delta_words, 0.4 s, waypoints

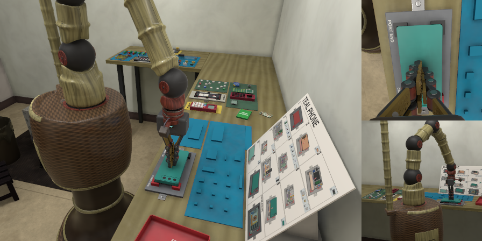R -17 533 636, 0 100 0, 97 0 -24, 0. Camera 577, 1 51 86, 100 -2 0

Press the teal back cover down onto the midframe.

R left 7 down 24 away 5 tipaway 0 open 1
